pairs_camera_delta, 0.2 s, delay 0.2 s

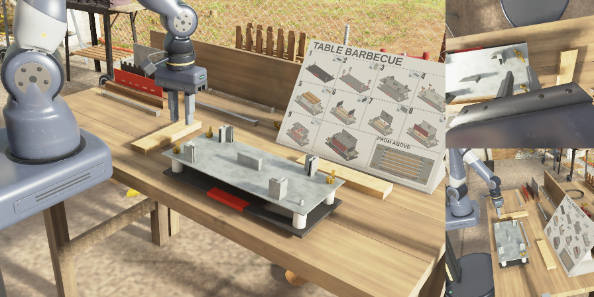R -94 -72 1097, -1 89 45, -86 -23 45, 30. Base. Camera 582, 2 -89 -45

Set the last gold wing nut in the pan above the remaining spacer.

position x=+36 y=-32 z=+27 rotation rx=+0.8 ry=-30.0 rz=-17.0 | base forward=+0 left=+0 turn_left=+0.0
